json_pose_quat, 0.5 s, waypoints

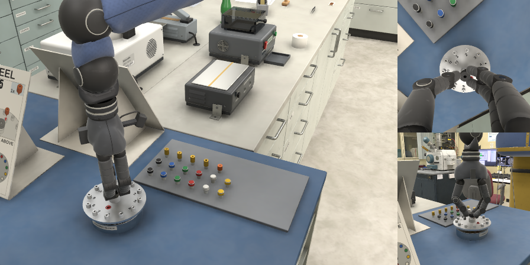R 879 87 86, 0 0 -100, -68 73 0, 11, tips 0 -18 176, 15 15 177, -15 17 177. Base. Camera 491 667 659, 27 -79 -55, -95 -32 0
{"arm": {"position": [0.879, 0.087, 0.086], "rotation": [0.002, -0.364, 0.931, 0.001], "gripper": 0.011, "thumb": [0.000, -0.018, 0.176], "index": [0.015, 0.015, 0.177], "middle": [-0.015, 0.017, 0.177]}, "base": [0.000, 0.000, 0.000]}

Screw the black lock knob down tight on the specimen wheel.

{"arm": {"position": [0.877, 0.087, 0.084], "rotation": [0.001, 0.111, 0.994, 0.001], "gripper": 0.000, "thumb": [0.000, -0.007, 0.172], "index": [0.015, 0.009, 0.175], "middle": [-0.015, 0.008, 0.174]}, "base": [0.000, 0.000, -0.001]}
